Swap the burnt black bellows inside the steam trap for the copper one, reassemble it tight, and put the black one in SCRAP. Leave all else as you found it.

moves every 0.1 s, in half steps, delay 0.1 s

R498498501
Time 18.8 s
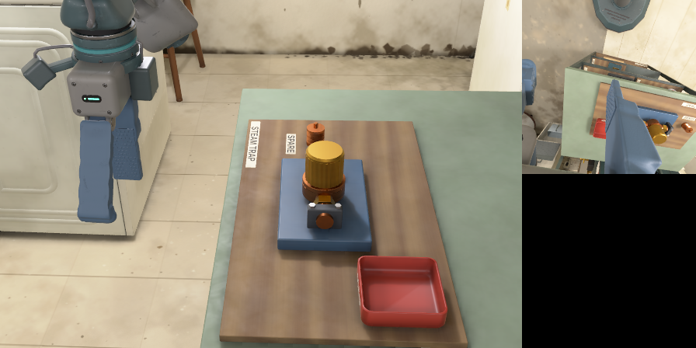C535 R459611407500600500511500599090e381493413

B503504500
B510514500
B518524500
B521527500
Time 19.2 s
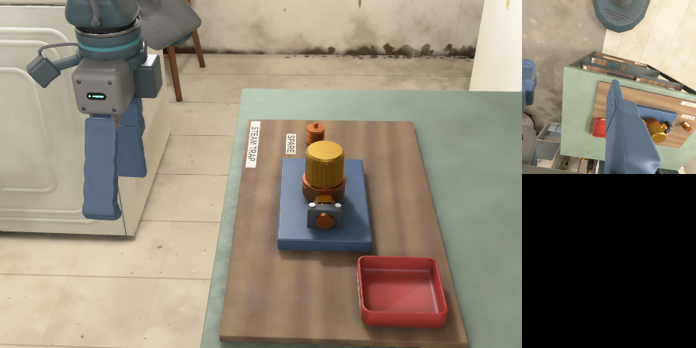C535 R461611409501600500511500599090e383493414

B517521500
hold
hold
hold
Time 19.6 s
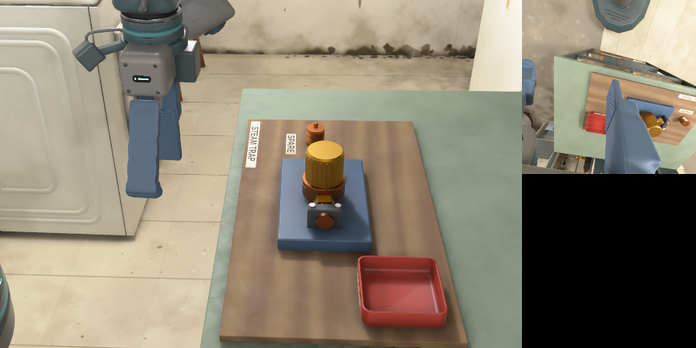C535 R468611416500600500511500599090e389493422

hold
hold
hold
hold
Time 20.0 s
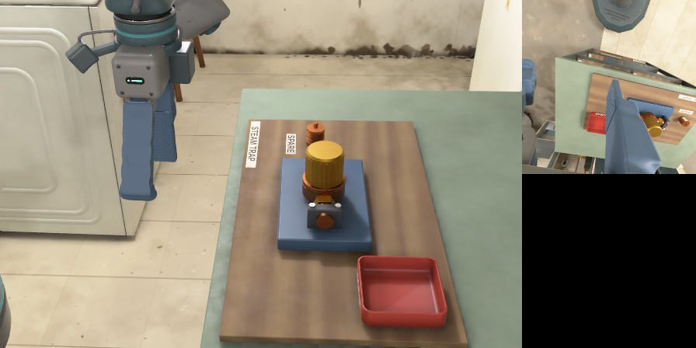C535 R468611416500600500511500599090e390493422

hold
R515502515500514500500
R537510532500530500497
R563518554500548500500
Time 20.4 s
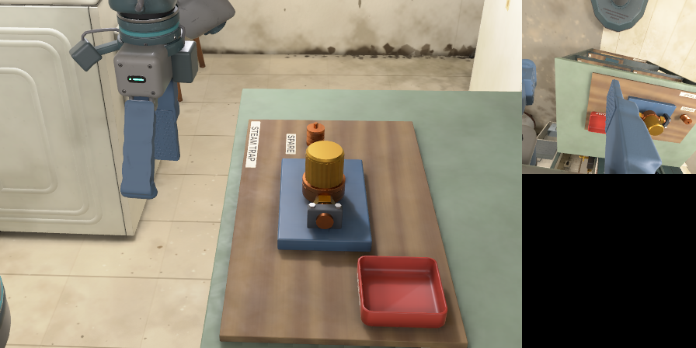C535 R470611417500600500517500598090e391493422

R580522568500562500500
R591524577499572498497
R593526578499576498496
R595526578501580497500
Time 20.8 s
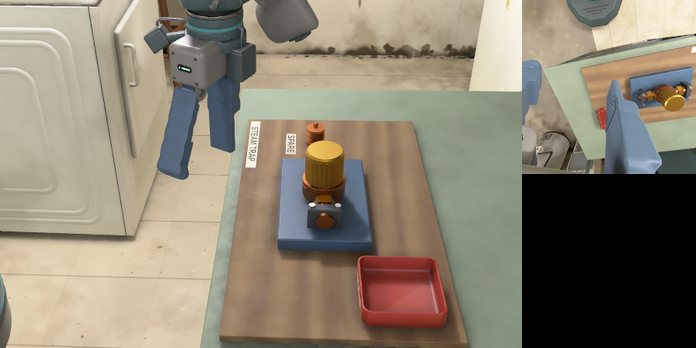C535 R487616431499600499558501582083e406498426

R595528578501582497500
R597528577501586497500
R596530579499588498495
R596530579498590496500
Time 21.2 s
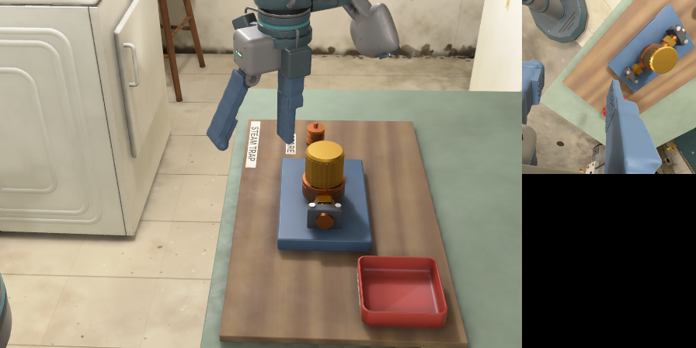C535 R506622447499600499593501536079e423509433

R591532579498590496500
R584534571500590496500
R571540561501586497497
R544544538501568497500
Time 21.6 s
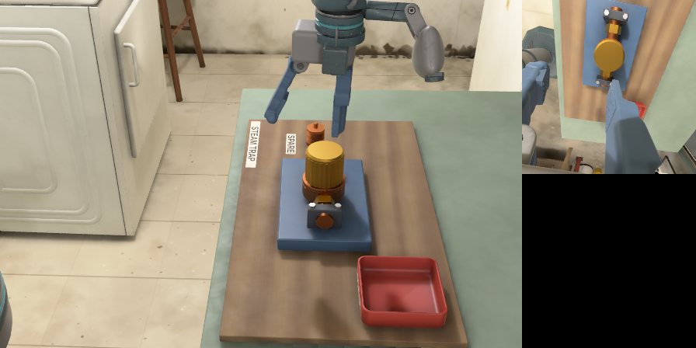C535 R524630462499600499597501474075e438524441

R517542515501548497500
R502524499501524497500
hold
R498498496
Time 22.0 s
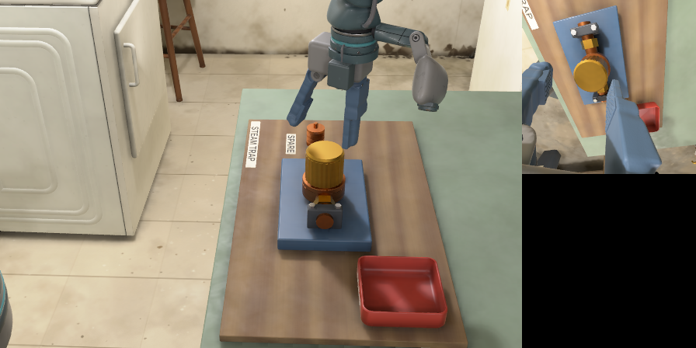C535 R528637466499600500585500447075e444533445

hold
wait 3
R495494498
hold
hold
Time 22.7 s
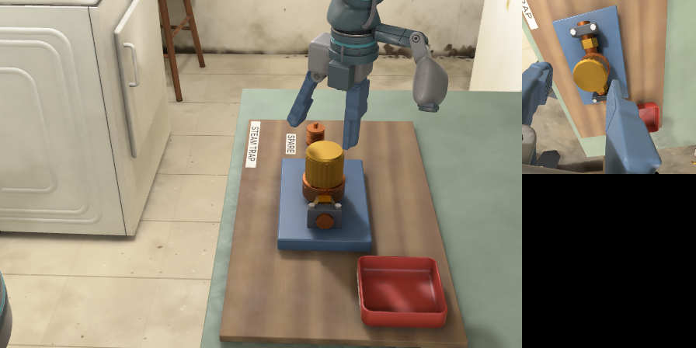C535 R528637466500600500585500448075e444533444

R497496497
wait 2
R497512497
R497530499500500500497
R497544499
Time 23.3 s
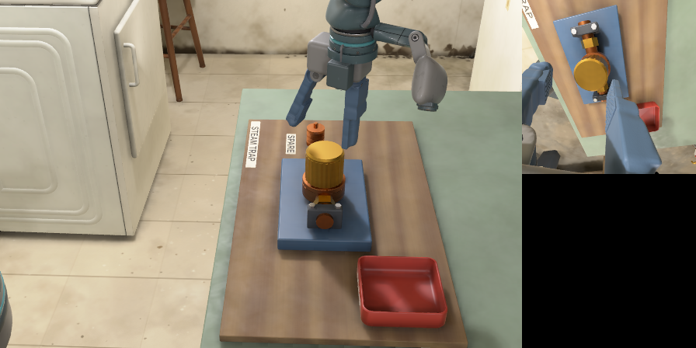C535 R528637465500600500585500448075e444532444

R497548499
R495544498
R495540498
R494528500
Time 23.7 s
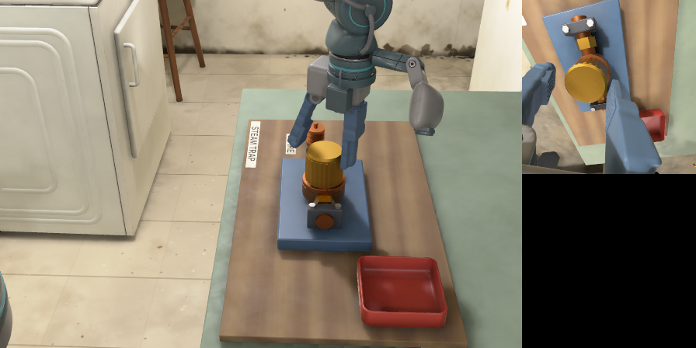C535 R528647465499600500585500448072e447537445

R492518501
hold
R496500500
hold
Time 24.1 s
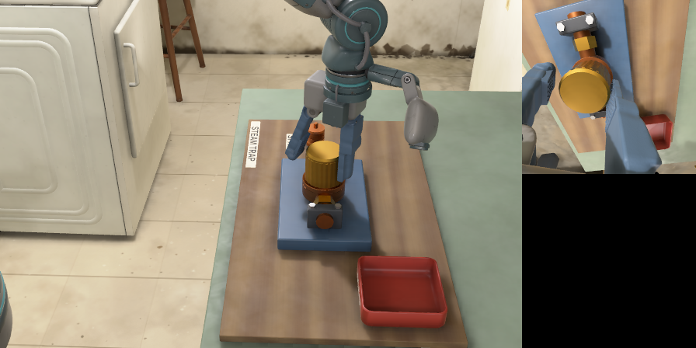C535 R527652466500600500585500448072e448538446

hold
R497498499500500500460
R497498499500500500460
R497498499500500500460
R497496497500500500460
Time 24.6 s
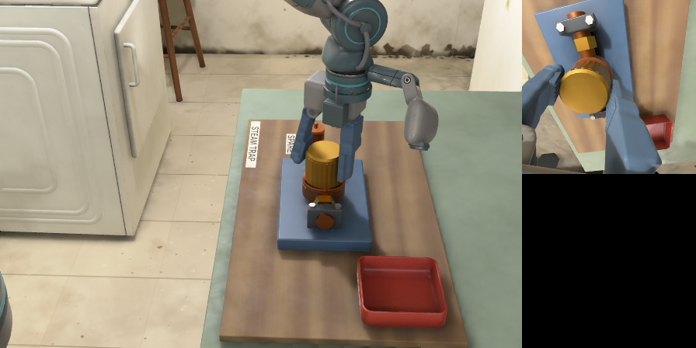C535 R527652466500600499585500448062e448538446

R497498497500500500490
R497498497500500500490
R499498503502484499490
R501498508502456499500
R503496518502420499500
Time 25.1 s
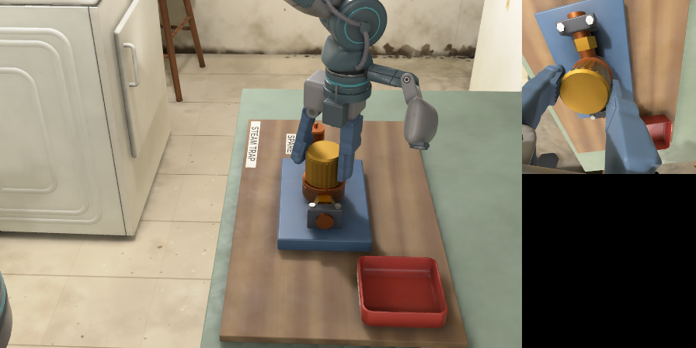C535 R527652466500600499587500450061e448538446

R502496525503394501500
R496496528503380501500
R490496528503378501500
R482496525503378501500
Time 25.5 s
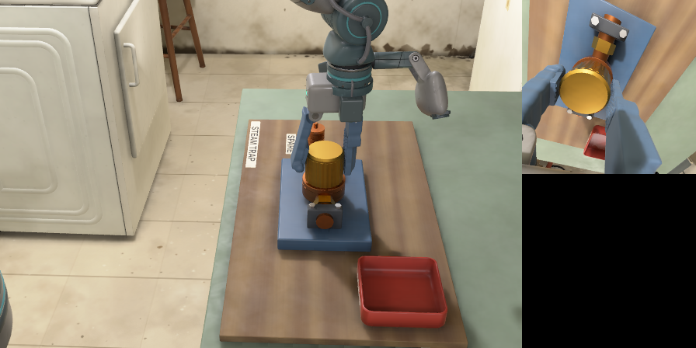C535 R528652471501600499597500524061e448540449

R477496523503378501500
R473496518501378502500
R468496511502380504500
R466496506502380504500
